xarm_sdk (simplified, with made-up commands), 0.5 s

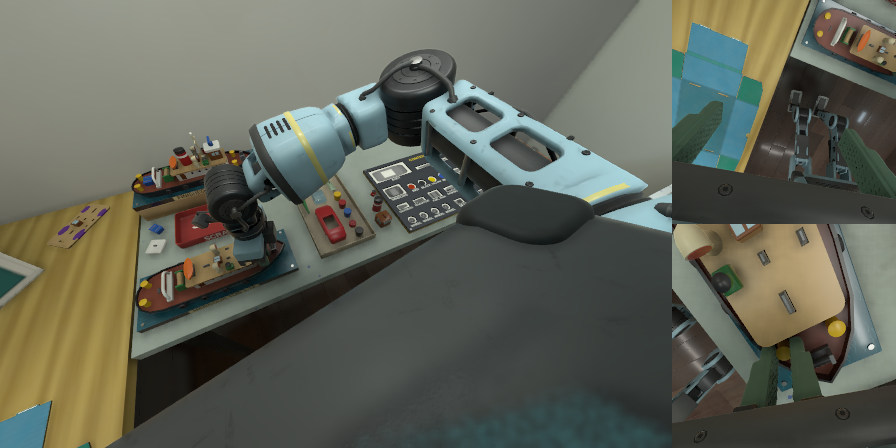R 457 -26 53, 0 2 -100, 92 -40 -1, 13. L 397 297 402, 0 0 -100, 0 -100 0, 110. Base. Head -32 54. Camera 166 -39 518, 49 -31 -81, -54 -84 0
right.set_servo_cartesian([457.3, -26.1, 53.5, -179.6, -0.9, 66.7])
right.set_gripper_position(100)
left.set_servo_cartesian([397.4, 297.3, 402.2, 179.9, -0.2, 0.0])
left.set_gripper_position(850)
base.move(0.0, 0.0, 0.0)
head.move(-32.4, 54.4)

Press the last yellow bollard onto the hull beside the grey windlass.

right.set_servo_cartesian([456.4, -27.6, 53.5, -179.5, -0.9, 66.6])
right.set_gripper_position(216)
left.set_servo_cartesian([398.9, 297.1, 402.2, 179.9, -0.1, 0.0])
base.move(0.2, 0.1, 0.0)
